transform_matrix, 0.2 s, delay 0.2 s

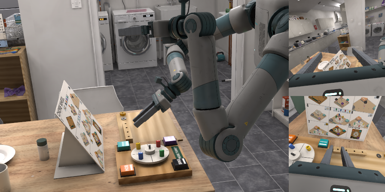R 626 -48 104, 77 14 -62, 17 -99 -1, 33. L 573 206 539, 70 -70 -14, -71 -70 -11, 128. Base. Camera 484 1402 738, 7 -94 -33, -100 -5 -6
right matrix: 0.615 0.167 0.770 0.626 0.098 -0.986 0.136 -0.048 0.782 -0.008 -0.623 0.104; gripper: 0.033
left matrix: 0.026 -0.711 0.703 0.573 -0.176 -0.695 -0.697 0.206 0.984 -0.105 -0.143 0.539; gripper: 0.128
base: 0.000 0.000 0.000

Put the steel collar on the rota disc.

right matrix: 0.626 0.007 0.780 0.656 0.003 -1.000 0.007 -0.174 0.780 -0.002 -0.626 0.092; gripper: 0.037
left matrix: 0.027 -0.711 0.703 0.573 -0.178 -0.695 -0.696 0.206 0.984 -0.106 -0.145 0.539
